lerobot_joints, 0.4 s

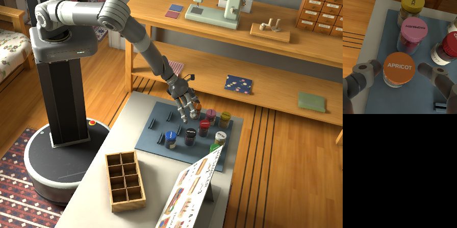R joints -32 65 35 106 40 -46 45, 425 594 867, 44 57 -69, 85 -52 11, 58, tips 0 -42 176, 30 125 157, 0 39 178, -30 123 159. Torso joints 854. Base. Camera 1603 -92 2087, -65 31 -69, 35 93 8
{"j1.pos": -31.6, "j2.pos": 64.9, "j3.pos": 34.5, "j4.pos": 106.3, "j5.pos": 40.5, "j6.pos": -45.8, "j7.pos": 44.6, "grip.pos": 38, "thumb_x.pos": 0.0, "thumb_y.pos": -41.8, "thumb_z.pos": 175.9, "index_x.pos": 30.3, "index_y.pos": 124.6, "index_z.pos": 157.1, "middle_x.pos": 0.0, "middle_y.pos": 39.1, "middle_z.pos": 178.1, "ring_x.pos": -30.3, "ring_y.pos": 123.1, "ring_z.pos": 158.5, "t1.pos": 854.0, "forward.pos": 0.0, "left.pos": 0.0, "turn_left.pos": 0.0}

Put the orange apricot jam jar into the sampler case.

{"j1.pos": -31.5, "j2.pos": 64.8, "j3.pos": 34.6, "j4.pos": 106.4, "j5.pos": 40.5, "j6.pos": -45.8, "j7.pos": 44.6, "grip.pos": 31, "thumb_x.pos": 0.0, "thumb_y.pos": -37.3, "thumb_z.pos": 175.9, "index_x.pos": 30.3, "index_y.pos": 124.7, "index_z.pos": 156.9, "middle_x.pos": 0.0, "middle_y.pos": 34.6, "middle_z.pos": 178.1, "ring_x.pos": -30.3, "ring_y.pos": 125.1, "ring_z.pos": 156.6, "t1.pos": 854.0, "forward.pos": 0.0, "left.pos": 0.0, "turn_left.pos": 0.0}
